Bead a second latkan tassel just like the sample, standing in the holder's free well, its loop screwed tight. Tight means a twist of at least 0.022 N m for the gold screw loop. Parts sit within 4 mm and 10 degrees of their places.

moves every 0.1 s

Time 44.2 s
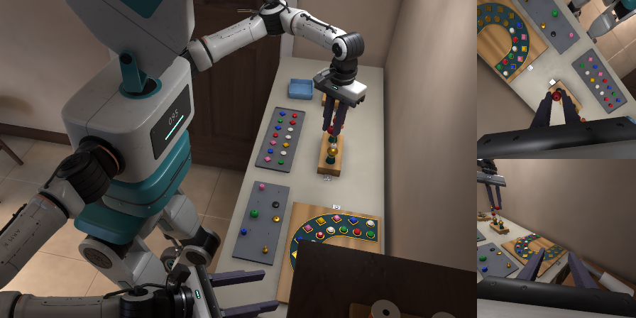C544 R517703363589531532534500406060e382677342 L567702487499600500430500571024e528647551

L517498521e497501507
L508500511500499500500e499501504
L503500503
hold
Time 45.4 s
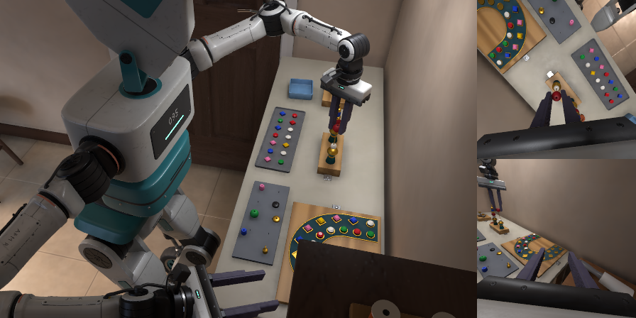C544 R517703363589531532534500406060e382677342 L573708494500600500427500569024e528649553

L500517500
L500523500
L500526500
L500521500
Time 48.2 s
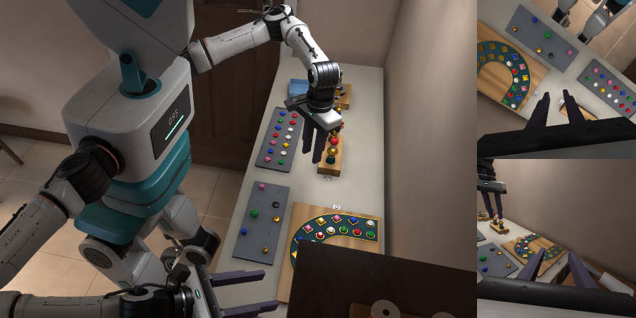C544 R517703364589531532534500406060e382677342 L550712467500600500451500587035e531647541

L470523465500512500500e506505474
L470522465500513500500e505505472
L470522465499513501500
L470522465499512500500
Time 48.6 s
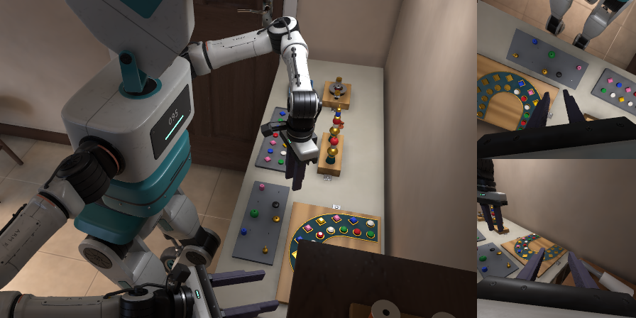C544 R517703363589531532534500406060e382677342 L538720453500600500467500594035e533650528

L471524466500511500500
L477531472500509500500
L484537481499507500500e502517480
L492533491e502515490
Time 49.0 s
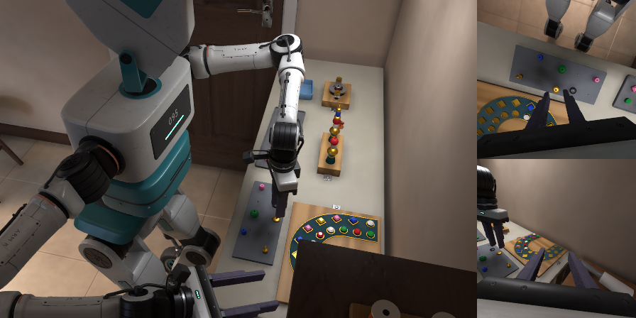C544 R517703363589531532534500406060e382677342 L528734441500600501481499598035e534656515

L498524498e501509496
L500513500e501506501
Le500501500
hold
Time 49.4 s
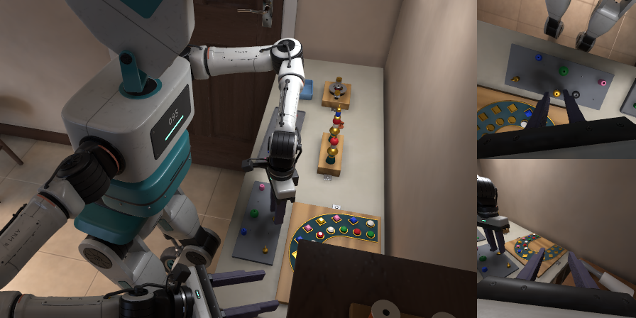C544 R517703364589531532534500406060e382677342 L527741440500600500481500598035e535659514

hold
L500504500
L501508500
L501509500
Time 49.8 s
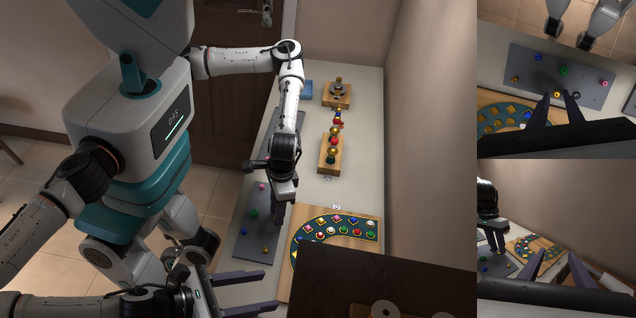C544 R517703364589531532534500406060e382677342 L528743440500600500481500598035e535659514

L500507500
hold
hold
L500501500500500500482
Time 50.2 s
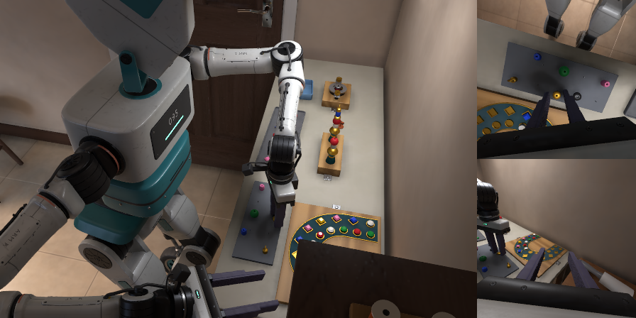C544 R517703363589531532534500406060e382677342 L528744440500600500481500598035e535660513

hold
hold
hold
hold
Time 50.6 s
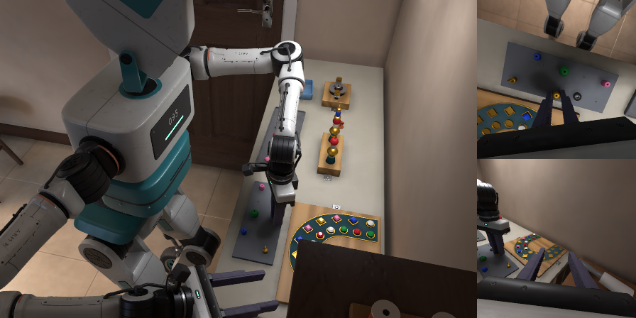C544 R517703363589531532534500406060e382677342 L528744440500600500481500598020e535660513

hold
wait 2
L500488500
L501476502
L505466507500498500500
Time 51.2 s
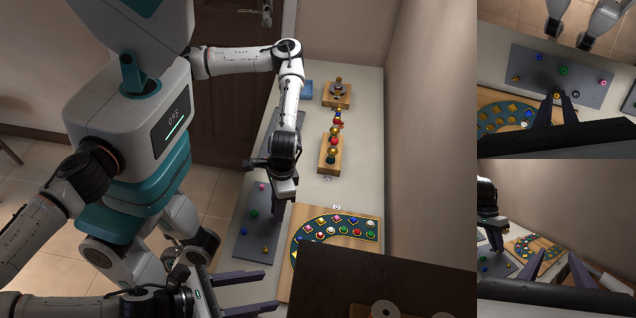C544 R517703363589531532534500406060e382677342 L528739441500600500481500598020e535658515

L512460514500496500500
L520464523500492501500
L525472530501489501500
L528476534501488500500e497489530
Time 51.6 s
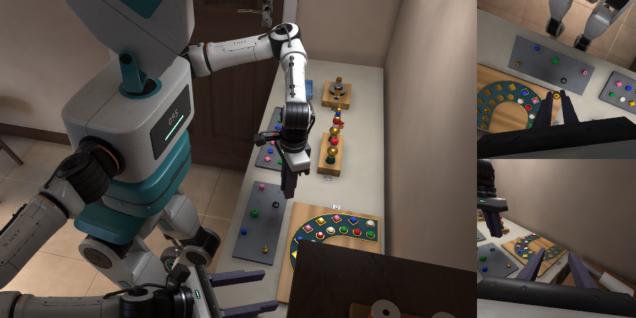C544 R517703364589531532534500406060e382677342 L536724450500600500470500595020e534652526

L529477534501488500500e495488531
L529477534500488500500
L530477534500488500500
L530477534501488500500
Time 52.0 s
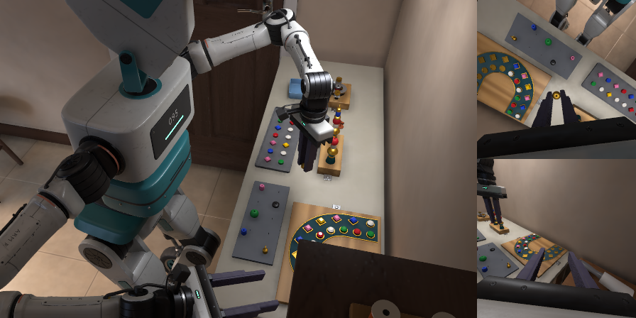C544 R517703364589531532534500406060e382677342 L549713466500600499453501588020e532648539

L530477534501489500500
L530479535500489499500
L530483536500488499500e493495518
L531489536501488500500e494497515
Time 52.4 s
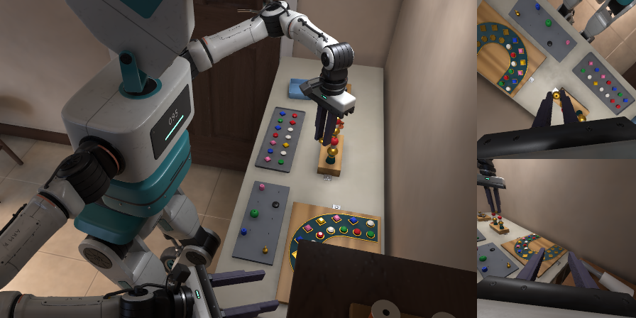C544 R517703364589531532534500406060e382677342 L562704481500600499438501578020e529647548

L531494535501489500500e496500512
L525498528501491500500
L516499519501494499500
L508499509500497499500
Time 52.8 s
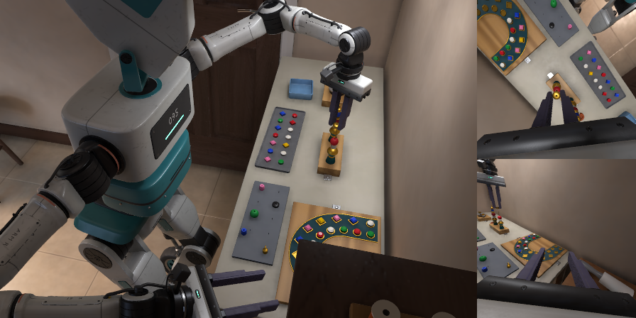C544 R517703364589531532534500406060e382677342 L573703494500600500428500569020e527647552

hold
hold
hold
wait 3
L499500499
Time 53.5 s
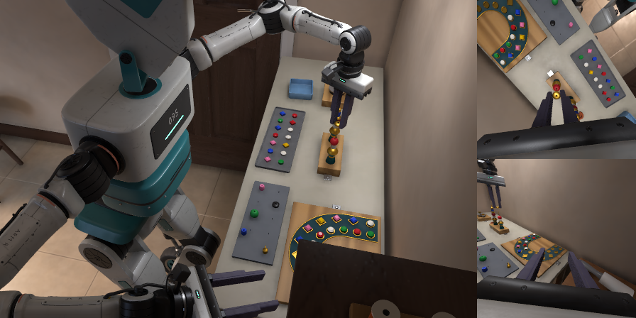C544 R517703363589531532534500406060e382677342 L573702495500600500427500569020e527647553

hold
hold
hold
L500508501
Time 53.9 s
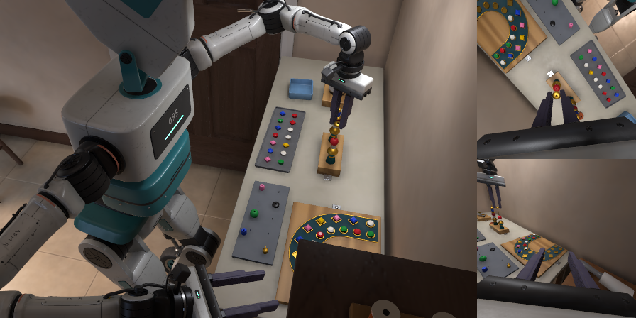C544 R517703363589531532534500406060e382677342 L573703494500600500427500569020e527647553

L501515501
L501515501
L500512500
L500514500
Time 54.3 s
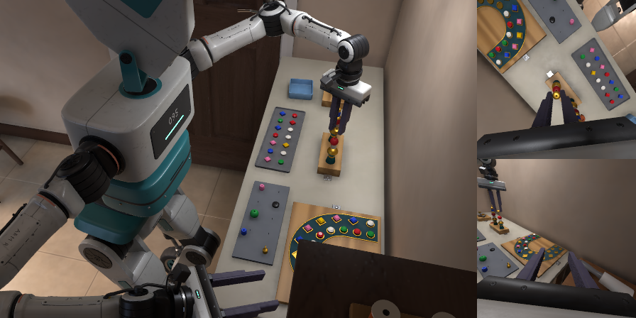C544 R517703363589531532534500406060e382677342 L573709495500600500427500569020e528650554

L500518500
L500516500
L500512500
hold
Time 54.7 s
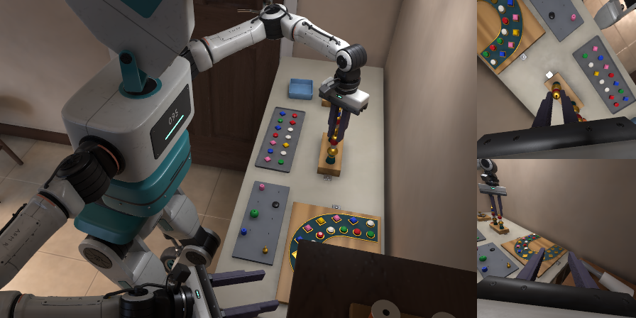C544 R517703364589531532534500406060e382677342 L573715495500600500427500569020e528653555

L500502500
hold
hold
L500500500500500500511
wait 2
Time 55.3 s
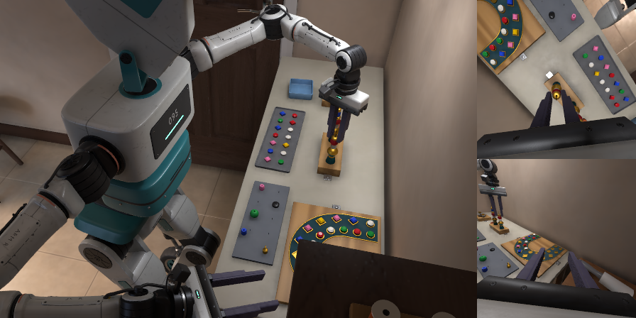C544 R517703363589531532534500406060e382677342 L573716495500600500427500569024e528653555

hold
hold
hold
L500487500
L498475498
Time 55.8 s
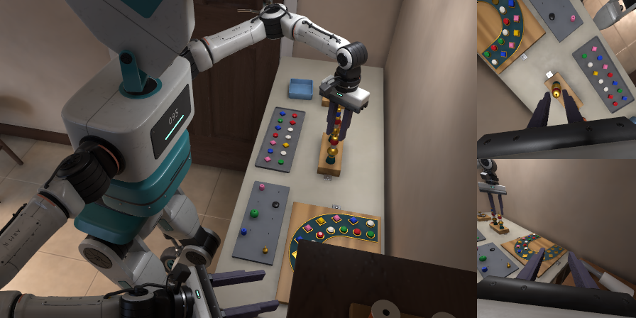C544 R517703364589531532534500406060e382677342 L573712494500600500427500569031e528652555

L489470490500502500500e498484493
L480473481501504500500
L470486472501505500500
L464501466500506500500
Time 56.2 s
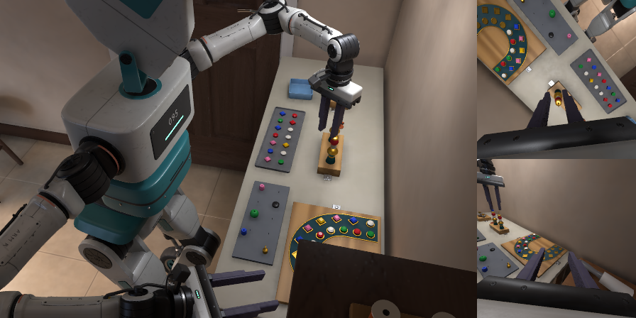C544 R517703363589531532534500406060e382677342 L565703487500600500431500572031e528647551

L463511465500506500500
L463514464500506501500e505498483
L463515465499507501500e505497480
L463516465499507501497e505499478
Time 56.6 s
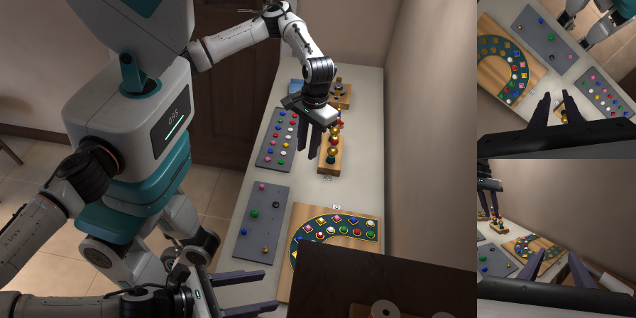C544 R517703363589531532534500406060e382677342 L546709469500600500439500580031e530646543

L463517466500506500500e505500474
L463516465500506500497e505501471
L463516465499507500500e504501468
L463516465499507501500e503502466
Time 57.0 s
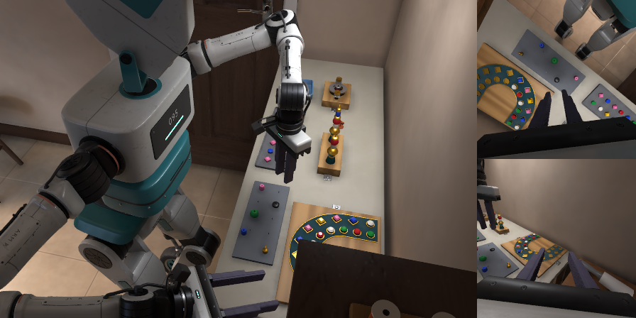C544 R517703363589531532534500406060e382677342 L530717453501600501448500585028e532646530

L464516466500506501500e501503463
L464516466500506500500e499503461
L463517465499506500500e497505461
L464517466499506500500e494505460
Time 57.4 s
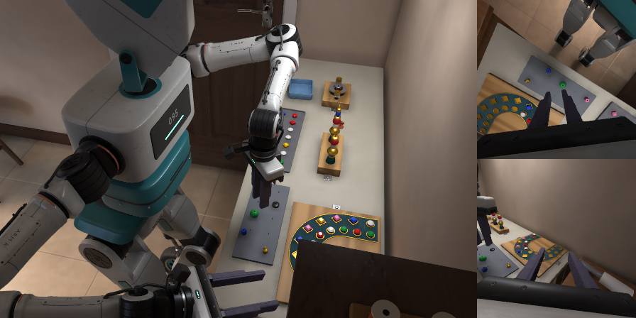C544 R517703363589531532534500406060e382677342 L514724438500600500456500590028e532647512

L468523470499506501500
L474529475500505501500
L486529485
L495524495499501500500
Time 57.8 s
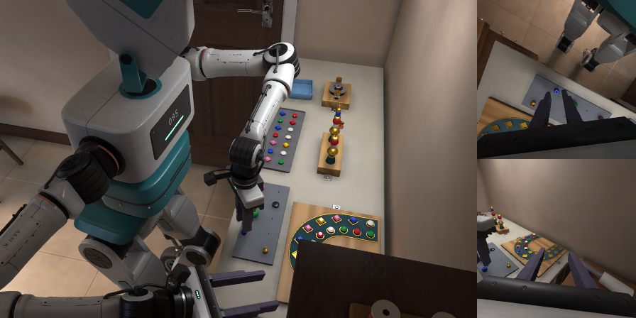C544 R517703363589531532534500406060e382677342 L504736429500600501461499592028e529653497

L500513500
hold
L500500500
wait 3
L500500501
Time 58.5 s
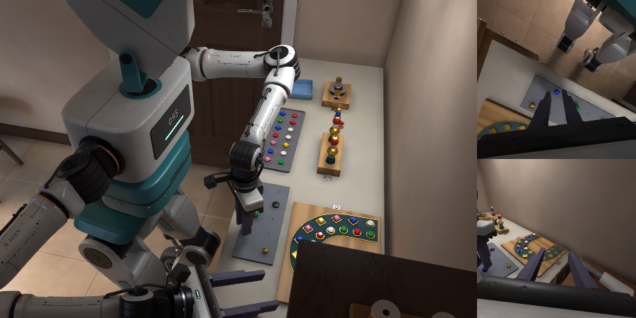C544 R517703363589531532534500406060e382677342 L504738429500600500461500592028e530654497

hold
hold
hold
L501507500
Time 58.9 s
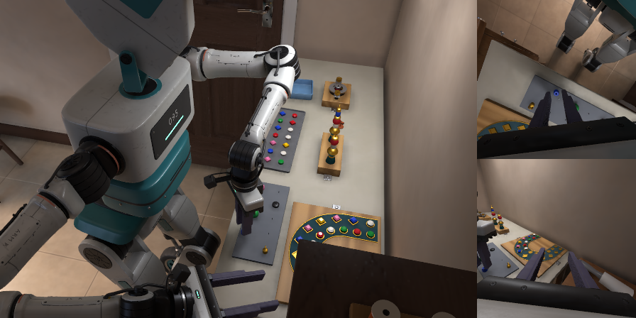C544 R517703363589531532534500406060e382677342 L505739429500600500461500592028e530654498

L501514500
L500514500
L500510500
hold
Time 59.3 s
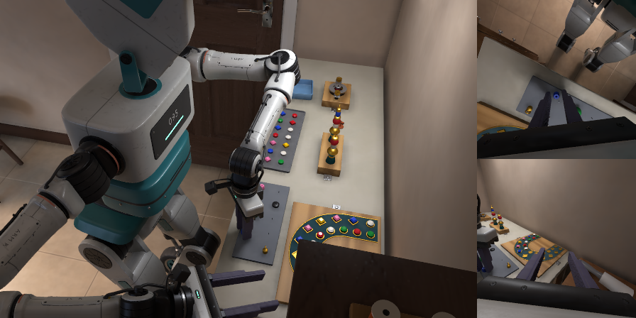C544 R517703363589531532534500406060e382677342 L505744429500600500461500592028e530657497

hold
L500500500500500500484
hold
hold
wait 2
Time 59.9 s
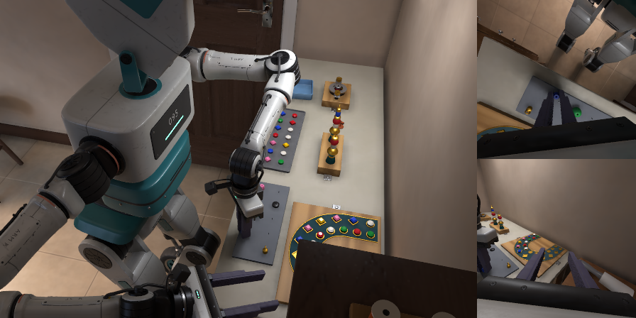C544 R517703363589531532534500406060e382677342 L505744429500600500461500592015e530658497

hold
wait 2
L500489500
L501477501e498485503
L507467506500499500500
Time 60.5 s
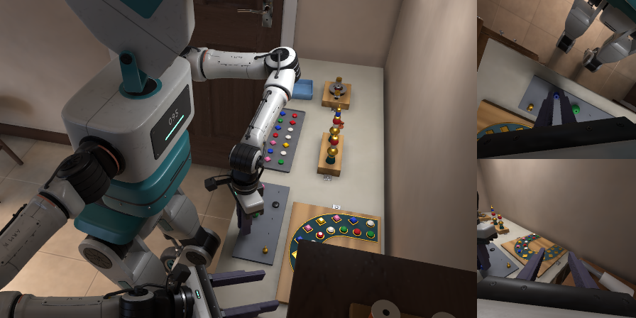C544 R517703363589531532534500406060e382677342 L505741429500600500461500592015e530655498

L515462514500497500500
L524468523500496500500
L531477530500495500500
L534482532501494500500
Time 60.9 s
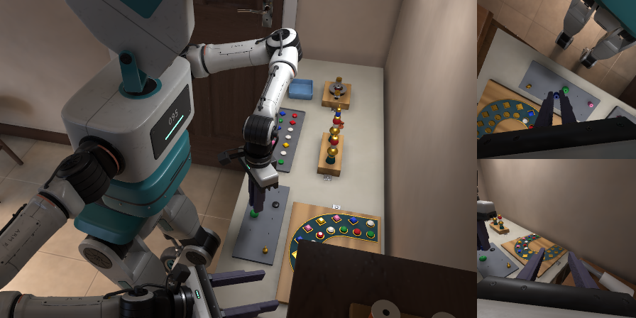C544 R517703363589531532534500406060e382677342 L515725439500600499456501590015e532648512

L535483532501494500500e502493537
L534483533501494500500e500493537
L534483533501494500500e499496536
L535484533500494500500e498498533
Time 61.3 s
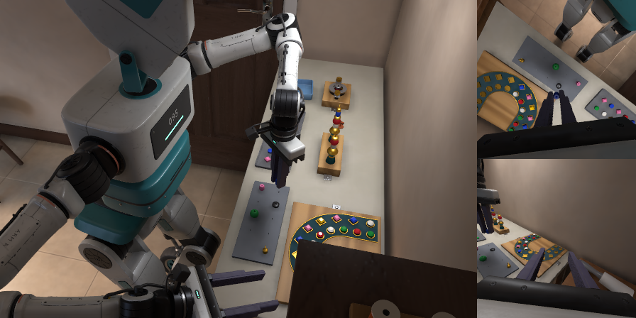C544 R517703364589531532534500406060e382677342 L530717453500600500448500585015e532646528

L535484533500493500500e496498531
L535483532501493499500
L534483532501494499500
L535483532500494500500
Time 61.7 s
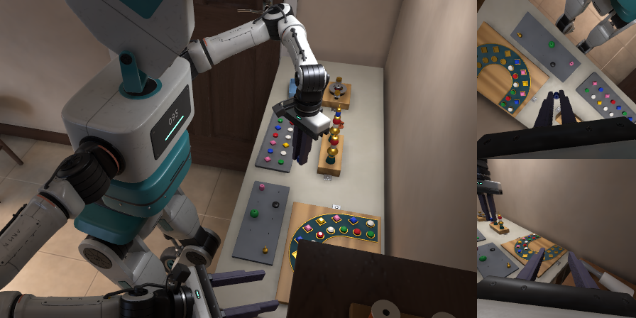C544 R517703363589531532534500406060e382677342 L545710468500600500440500580015e530646542

L535483533500494500500
L535485533501494499500
L535488533501494499500e495498514
L535492533501494500500e496499511
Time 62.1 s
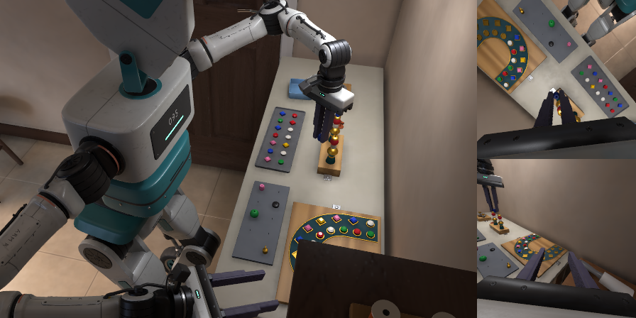C544 R517703364589531532534500406060e382677342 L559704481500600500433500575015e528646550

L534495532500494500500e497501509
L527498525500495499500
L518499517
L509500508501499499500
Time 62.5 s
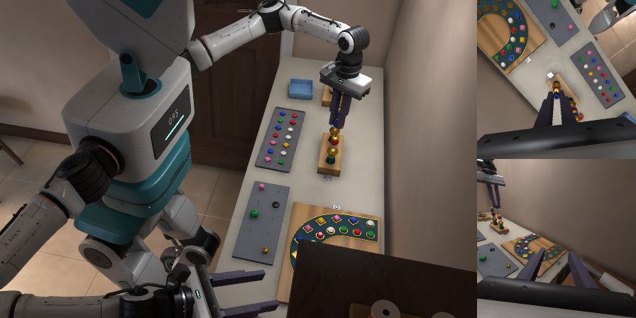C544 R517703364589531532534500406060e382677342 L572702494500600499428500569015e527647553

L503500502
hold
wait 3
L500500499
hold
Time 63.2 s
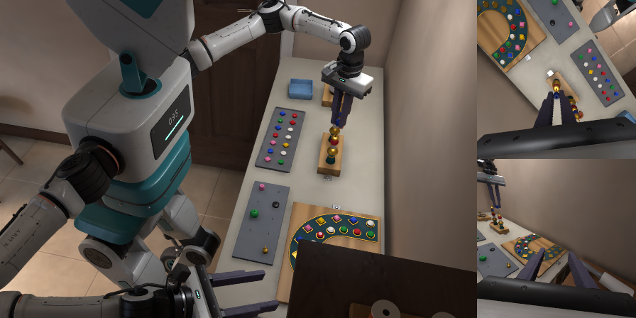C544 R517703363589531532534500406060e382677342 L573702495500600500427500569015e527647553

hold
hold
L500507500
L500513500
L500514501
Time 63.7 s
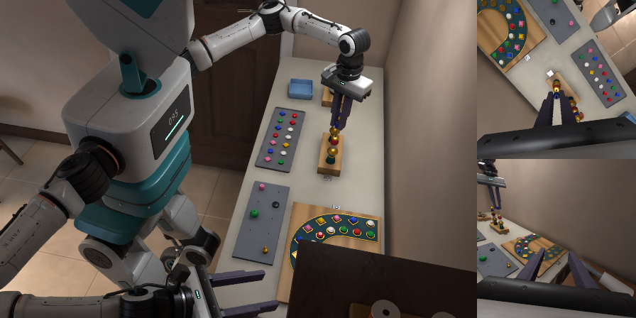C544 R517703363589531532534500406060e382677342 L573704494500600500427500569015e527648553

L500511501
L500511500
L500513500
L500512500
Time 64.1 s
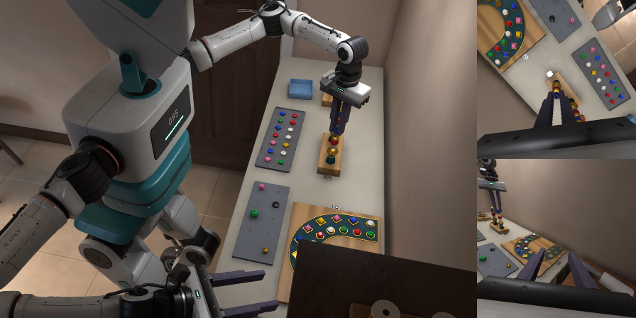C544 R517703363589531532534500406060e382677342 L573710495500600500427500569015e528651554

L500509500
L500505500
hold
hold
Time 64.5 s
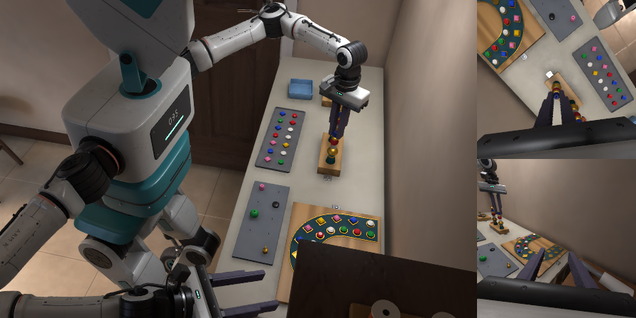C544 R517703363589531532534500406060e382677342 L573713495500600500427500569015e528652554

hold
L500500500500500500511
hold
hold
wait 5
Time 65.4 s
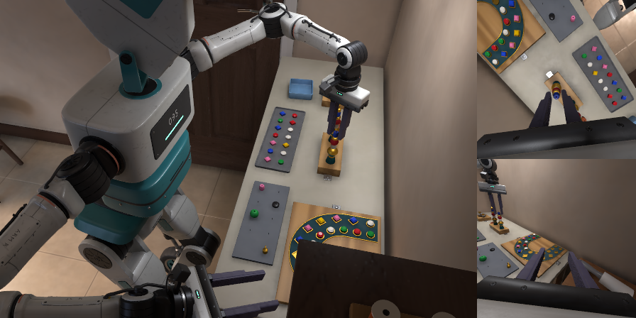C544 R517703363589531532534500406060e382677342 L573713495500600500427500569026e528652554

L500488499
L499476498500501500500
L494475491500506500500
L488481484500511501500e500488490
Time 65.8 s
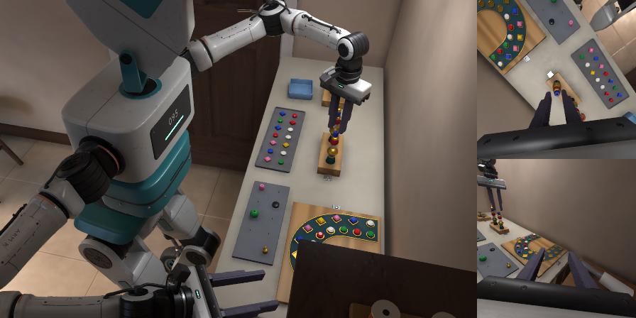C544 R517703364589531532534500406060e382677342 L572705493500600500430500571026e528649553

L485491479500515500500
L483499476500518500500
L483504475500519500500
L482506474500519500500
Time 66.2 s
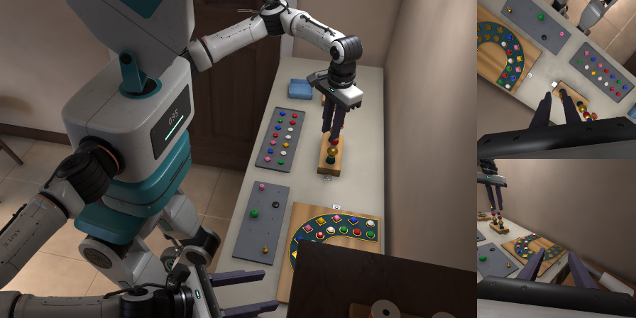C544 R517703364589531532534500406060e382677342 L566703484500600500448500585026e529647548

L483506475500518500500
L484507476500518501500
L483508476500518501500
L483509476500518500500e503500485
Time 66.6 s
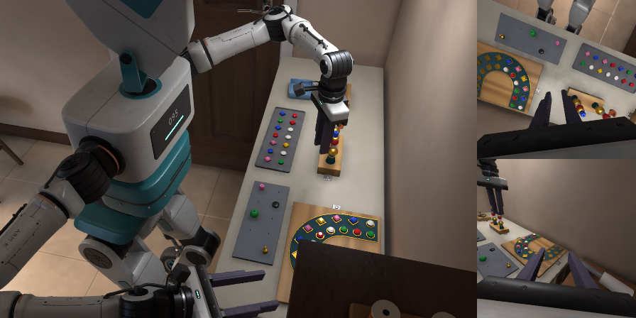C544 R517703363589531532534500406060e382677342 L558707472500600500477499597026e531648541

L483509476499519500500e503499485
L483509475499519500500
L484509475500518500500
L484510476500518500500
